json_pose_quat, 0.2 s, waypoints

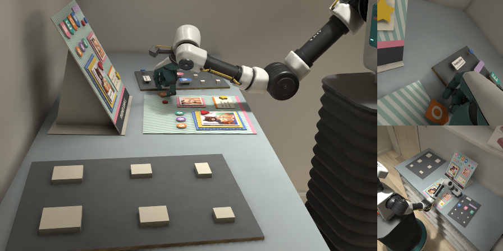R 574 -373 9, 0 0 -100, 31 -95 0, 26, tips 16 19 107, 16 76 108, 6 44 74, -10 40 66, -21 39 59. Base. Camera 876 1026 506, -25 -89 -39, -97 25 4
{"arm": {"position": [0.574, -0.373, 0.009], "rotation": [0.000, 0.988, 0.155, -0.002], "gripper": 0.026, "thumb": [0.016, 0.019, 0.107], "index": [0.016, 0.076, 0.108], "middle": [0.006, 0.044, 0.074], "ring": [-0.010, 0.040, 0.066], "little": [-0.021, 0.039, 0.059]}, "base": [0.000, 0.000, 0.000]}

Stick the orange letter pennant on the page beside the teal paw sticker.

{"arm": {"position": [0.574, -0.373, -0.001], "rotation": [0.000, 0.988, 0.155, -0.001], "index": [0.016, 0.075, 0.108], "little": [-0.021, 0.039, 0.060]}}
